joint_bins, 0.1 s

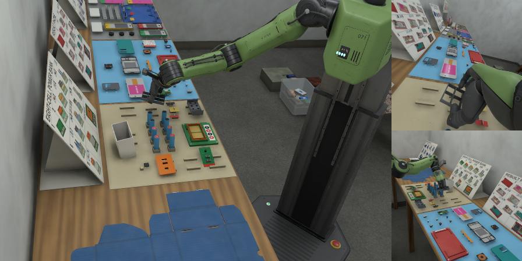R joints 14 44 80 -110 130, 397 -591 96, 17 -28 -94, -78 -62 5, 26, tips 16 19 107, 16 74 108, 7 45 63, -11 43 56. Torso joints 747. Base. Camera 1376 312 922, -67 -46 -59, -62 78 10

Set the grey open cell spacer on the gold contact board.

121 131 143 128 122 28 128 128 128 128 128 128 128 128 128 128 128 128 128 128 128 128
